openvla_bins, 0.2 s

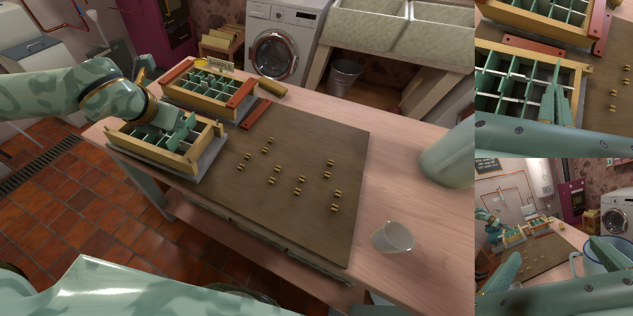R 548 -10 238, -65 -52 55, 75 -53 39, 110. L -148 -88 483, 24 5 97, 91 33 -24, 2. Base. Camera 461, 0 -59 -81

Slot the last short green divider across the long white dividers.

128 128 128 128 128 128 255 128 133 135 128 128 128 1 128 128 128
